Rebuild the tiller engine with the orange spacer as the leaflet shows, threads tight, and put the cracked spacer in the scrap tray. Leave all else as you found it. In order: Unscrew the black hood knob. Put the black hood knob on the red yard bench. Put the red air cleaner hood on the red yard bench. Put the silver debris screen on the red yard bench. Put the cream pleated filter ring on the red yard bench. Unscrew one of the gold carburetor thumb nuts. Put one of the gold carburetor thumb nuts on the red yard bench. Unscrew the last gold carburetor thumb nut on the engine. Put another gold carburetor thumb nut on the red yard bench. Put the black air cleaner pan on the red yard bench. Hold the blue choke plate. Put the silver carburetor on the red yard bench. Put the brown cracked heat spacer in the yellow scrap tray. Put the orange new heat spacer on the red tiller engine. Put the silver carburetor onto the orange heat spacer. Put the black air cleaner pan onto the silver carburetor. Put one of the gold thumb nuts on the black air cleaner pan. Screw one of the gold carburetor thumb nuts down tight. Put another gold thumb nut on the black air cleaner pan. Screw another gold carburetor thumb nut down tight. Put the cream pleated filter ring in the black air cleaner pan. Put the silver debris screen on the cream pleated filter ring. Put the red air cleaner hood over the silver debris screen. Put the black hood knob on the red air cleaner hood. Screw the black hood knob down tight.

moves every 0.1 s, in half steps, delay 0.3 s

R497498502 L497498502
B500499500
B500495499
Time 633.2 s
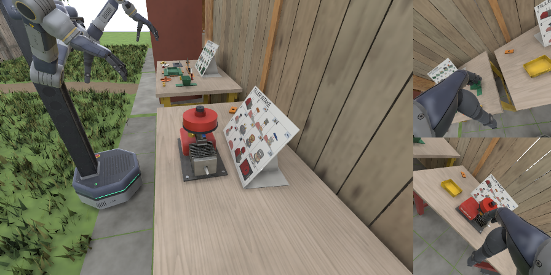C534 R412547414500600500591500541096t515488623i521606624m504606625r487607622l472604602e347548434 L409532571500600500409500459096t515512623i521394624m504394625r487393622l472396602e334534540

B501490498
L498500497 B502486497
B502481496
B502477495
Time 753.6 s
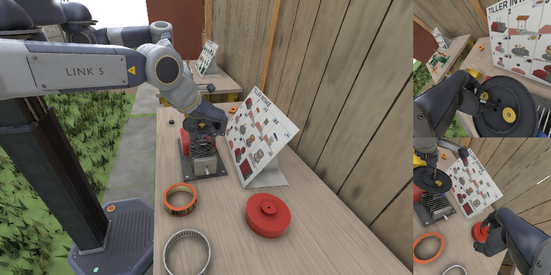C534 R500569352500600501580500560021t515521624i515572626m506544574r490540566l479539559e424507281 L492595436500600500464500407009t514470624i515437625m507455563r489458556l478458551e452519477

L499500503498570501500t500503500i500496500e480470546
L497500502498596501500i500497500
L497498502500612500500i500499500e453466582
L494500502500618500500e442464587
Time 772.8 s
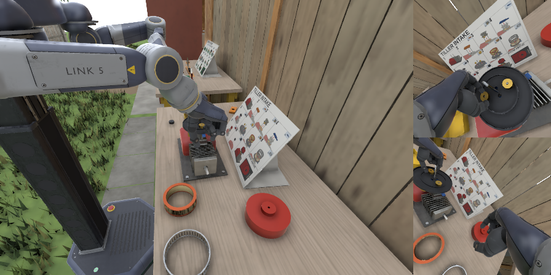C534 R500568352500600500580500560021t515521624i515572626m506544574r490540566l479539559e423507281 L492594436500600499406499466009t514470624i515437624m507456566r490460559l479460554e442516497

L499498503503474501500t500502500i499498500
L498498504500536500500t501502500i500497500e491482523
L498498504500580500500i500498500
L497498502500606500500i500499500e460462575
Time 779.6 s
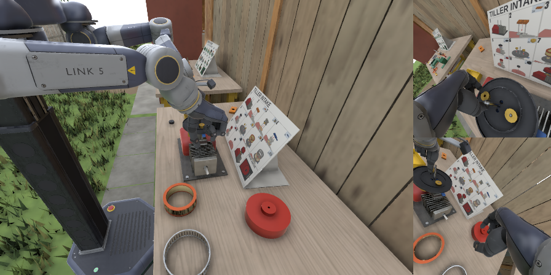C534 R500569352500600501580500560021t515521624i515572626m506544574r490540566l479539559e424506281 L493590436500600500464500407010t516470624i515436625m507455563r490457556l478458551e451515478

L494440506e490464506
Rt500501500i500499500 L489454512500502500500
R498498511498502501500t500504500i500496500 L479476523500506500500
R496498524498506501500t501509499i501491498m500500498r500500498l500500498 L469500534500510500500
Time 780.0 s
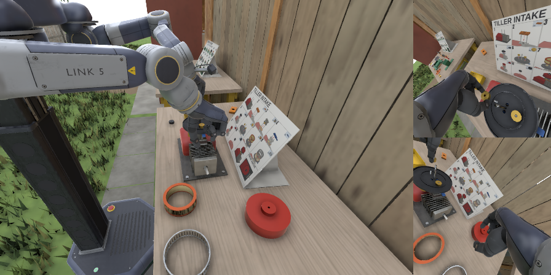C534 R500569352500600501580500560021t515521624i515572626m506544574r490540566l479539559e423507281 L493577436500600500464500407009t517470624i515436625m507455563r490457556l478458551e450508479

R494500542500516500500t500503500i500496499m500500499r500500499l501500500e528490510 L461528547500514500500
R493500559500526500500t500498500i500503500m500500501r500500501l500500501e546502516 L454548554500520500500
R493500571500536500500i499505501e571518528 L451560557500526500500
R493500578499546498500m500500501e591530541 L450568559500530500500t499491498i501509498
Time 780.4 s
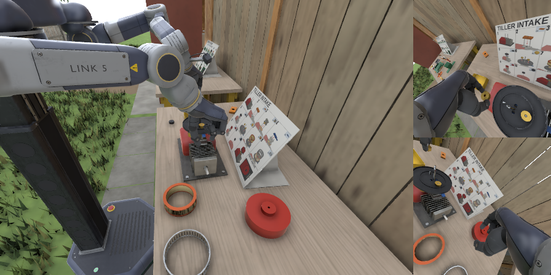C534 R500569354499600500581501558015t515525624i516568625m506543574r490540566l478539559e425505282 L489571441500600500460500408009t517470624i515436625m507455564r490457556l478458551e446504485

R494500580499552498500e603520560 L450570559500532500500t499489497i501511497m500500499
R493500578500554500500e605498582 L450572559498534501500t500488497i502512497
R493500574500554500500e599486595 L450570559498536501500t501486496i502514496e442512558
R493498571499554498500e590488606 L447570558500538500500t502484495i502515495e441510557
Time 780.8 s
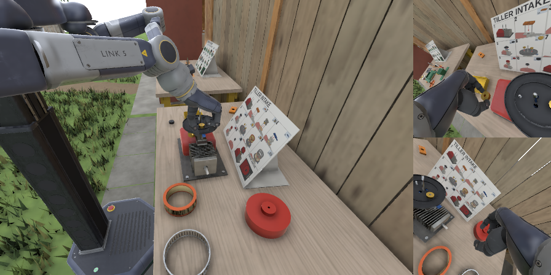C534 R499569368499600500594501535018t515524624i515570625m506543574r490540566l478539560e439508288 L479584453500600501444501417009t516470624i515436625m507455564r490457556l478458551e439506499

R494500568500554500500e581494614 L449572557500538500500i503516495e436514553
R494500568500554500500e566492621 L450574556500538500500e433528550
R493500571500554500500e553492627 L453576552500536500500e414554558
R493500574500552500500e541498630 L457580547499534498500e395576558
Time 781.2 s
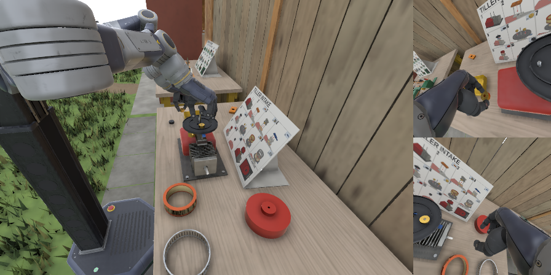C534 R498569385500600500600500495018t515523624i515570625m506543574r490540566l478539560e461507308 L468600466500600500423500436009t515469624i515436625m507455563r490457556l478458551e427509512

R490502578498550501500e528498629 L463582543499530498500e389586543
R491504579500548500500e512488630 L469584537502528499500e392588524
R494510573499540498500e500482614 L475578528502522499500e404584510
R493516559500528500500e495498591 L480570520500516500500e421572499
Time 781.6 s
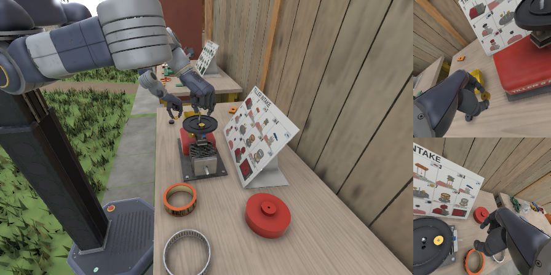C534 R497570400500600500590500456018t515523624i515570625m506543574r490540566l478539560e473506335 L458618477499600500408499460008t515469624i516436625m507455563r490457556l478458551e407520525

R494526539502516499500e499516558 L485558514500512500500e447558491
R498540516e502526529 L491546508e473540491
R499552503e504532514 L496534500e493526493
R499562498e505536511 L499524498t502490497i500510497e498520494
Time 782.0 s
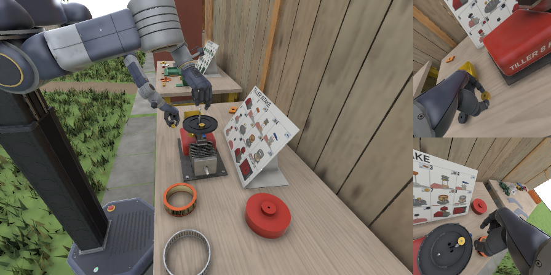C534 R496572417500600500572500431018t515523624i515570625m506543574r490540566l478539560e474504360 L452636484499600500403499476008t515469624i516436625m507455563r490457556l478458551e386538528

R499562498e504534509 L500512500501500497500t501495499i500505499e500512496
R497552499 L498506501t499500500i501500500
R496536498 Lt499501500i501499500
R498524497t500501500i500499500 Lt500502500i501497500
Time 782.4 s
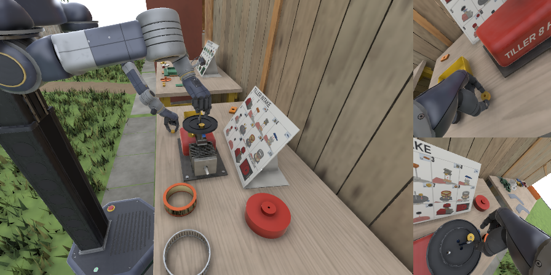C534 R496583419500600500571500429018t515523624i515570625m506543574r490540566l478539560e475510364 L451644485499600500402499479008t515469624i516436625m507455563r490457556l478458551e383545526

R501514497t500505500i500495500 Lt500503500i500496500
R499508498 Lt500507500i500494500m500501503r500502502l500501502
Ri500495500 Li499495500m500501507r500503504l501503503
Rt500503500i500496500 Lm500502507r500502506l501502505
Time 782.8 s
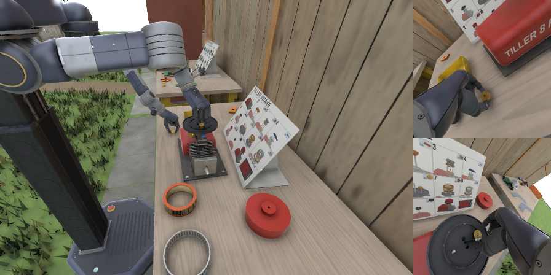C534 R496592419500600500571500429018t515524624i515570625m506543574r490540566l478539560e475516365 L451645486500600500402500479012t515471624i516434625m507455563r490457556l478458551e382546526

Rt500499500i500499500 Lm500500506r500501505l500501503
Rt501504499i501494498m500500499r500500499l501500499 Lm500499505l500500502
Rt500505499i501493498m500500497r500500497l501500497 Lr500500502l500500502
Rt500506499i501493498 Lr500500502l501501502
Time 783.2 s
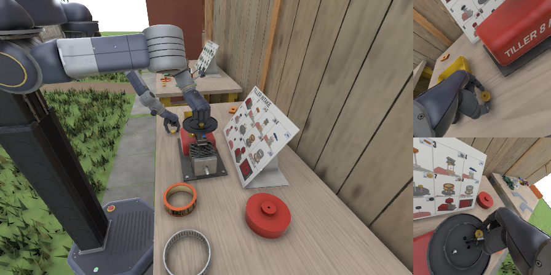C534 R496593419500600500571500429011t515528624i515565626m506543574r490540566l478539560e475516365 L451645486500600500402500479020t515478624i515428625m507457569r490460560l479461554e382546526

Rm500500497r500500497l500500498 L498498497r500500502l501500502
Rm500500497r500501498l500501498 L498498494r500500502l501500502
Rt500504499i500495499r500501498
Rt500504499i500494499m500500498r500501498
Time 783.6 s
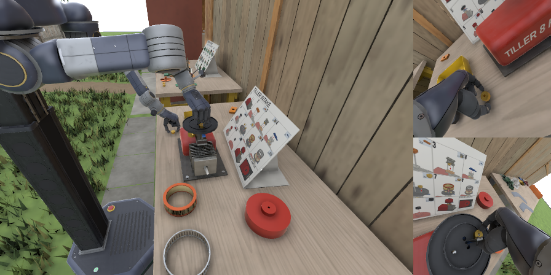C534 R496593419500600500571500429006t515532623i516562625m506543572r490540564l479539557e475516365 L451645486500600500402500479021t515478624i515428625m507456574r490460564l478461558e382546526

Rt501505499i501494499m500500498l500500499
Rt501504499i501494498m500501498r500501498l500500498
R496504498501492502500t501505499i501494498m500500497r500500497 L499496498
R496508498501466502500t500502500i500497499m500500497r500501497l501501498 L499486498
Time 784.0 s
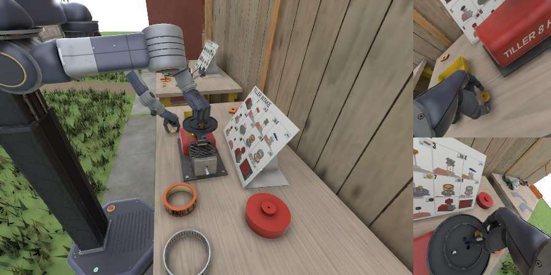C534 R496593419501600500571500429000t515535623i516558624m506544569r490541561l479540555e475516365 L451645485500600500402500479021t515478624i515428625m507456574r490460566l479461559e382546525

R497512499500436500500t500499500i500499500m500500498l500501498e504482462 L499472498
R497512499500408500500t500498500i500501500l500501499e503472438 L501454502
R498512497499388503500t500497500m500500501r500499501l500500501e500470415 L507440503500504500500
R496512498499380503500t500496501i500502501m500500503r500499502l501499502e493472397 L514424507500508500500
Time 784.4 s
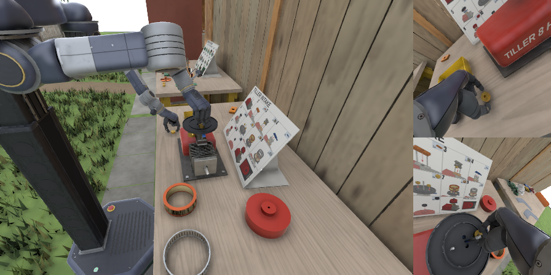C534 R496593419501600500582500443000t515536623i516558624m507544565r490542558l479541553e476515363 L451643485500600500402500479021t515478624i515428625m507456574r490460566l479461559e382546526

R496512498499384503500t500499500i500500501r500499503e487478399 L518414512500512500500
R493512497501396502500t501504499i501496499m500500501r500500501e484480420 L519418514501514502500
R492512495501408502500t501507498i501493498m500500498r499501498l500501499e483476444 L518426512498514501500
R492512495500426500500t500505499i500496499m500500497l500501498e488478470 L514442510498510501500e507426493
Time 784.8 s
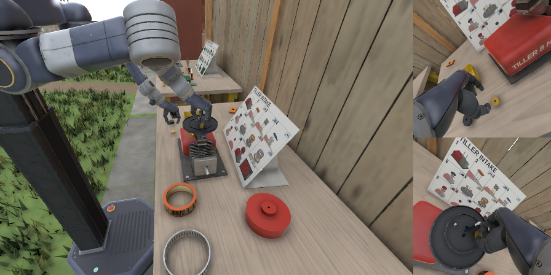C534 R496593419500600500598500521001t515534623i516557624m507544567r490541559l479540554e475508346 L453629487501600500401501483021t515478624i515428625m507456574r490460566l479461559e384533529

R495512496500460500500r500501497 L506468506500506500500e481482500
Rt501504499i501497499m500501498r500501498l500501498 Le464530504
Rt500502500i500499500 Le460546504
Rt500500501i500501500 L500500500e456554502
